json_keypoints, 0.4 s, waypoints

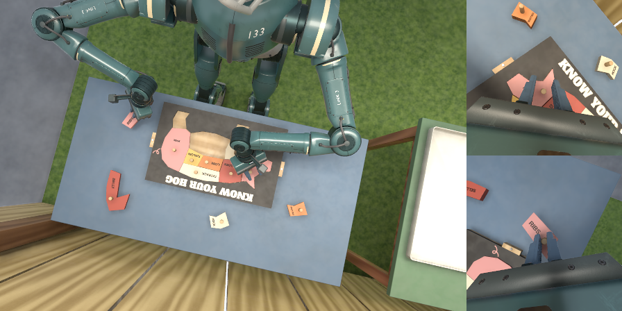R 340 -307 81, 26 -36 -90, -80 -60 1, 12. L 458 158 76, 42 36 -83, 65 -76 0, 32. Base. Camera 500 84 1245, -8 -1 -100, -23 97 1
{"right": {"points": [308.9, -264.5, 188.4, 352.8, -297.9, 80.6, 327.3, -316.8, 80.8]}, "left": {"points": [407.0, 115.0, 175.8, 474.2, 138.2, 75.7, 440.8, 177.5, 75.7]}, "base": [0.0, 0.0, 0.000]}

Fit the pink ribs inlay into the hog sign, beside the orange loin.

{"right": {"points": [351.5, -218.7, 199.4, 404.3, -230.9, 91.5, 392.1, -254.4, 91.4]}, "left": {"points": [451.4, 183.0, 193.9, 511.3, 217.8, 92.6, 470.8, 249.7, 92.7]}, "base": [-0.1, 0.1, 0.000]}
